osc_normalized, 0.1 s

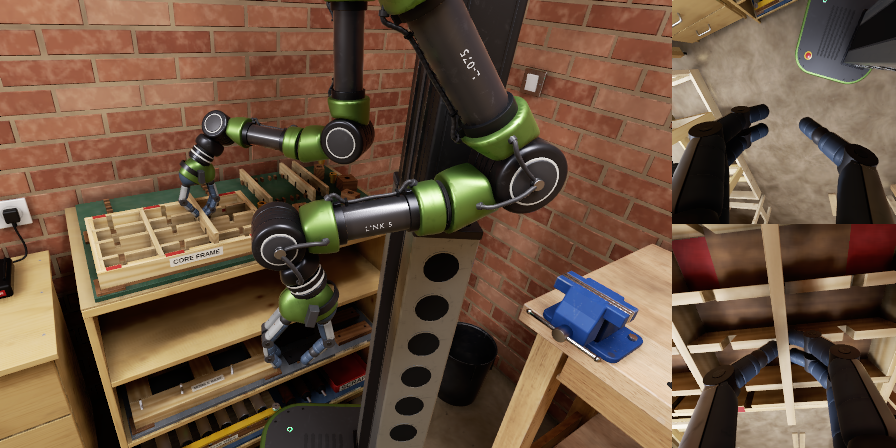R 414 -303 943, 0 0 -100, -86 -50 0, 5, tips 0 -12 144, 12 10 146, -12 10 146. L 134 228 970, 20 3 -98, -97 -15 -21, 32, tips 0 25 145, 12 -24 146, -12 -24 146. Base. Camera 111 739 1513, -6 -87 -49, -100 2 7

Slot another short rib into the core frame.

[0.001, -0.001, 0.039, 0.000, 0.000, 0.000, 1.00, 0.000, 0.000, 0.000, 0.000, 0.000, 0.000, 0.000, 0.000, 0.000, 0.000, 0.000, 0.000, 0.000, 0.000, 0.000, 0.49, 0.000, 0.000, 0.000, 0.000, 0.000, 0.000, 0.000, 0.000, 0.000, 0.000, 0.000, 0.000]
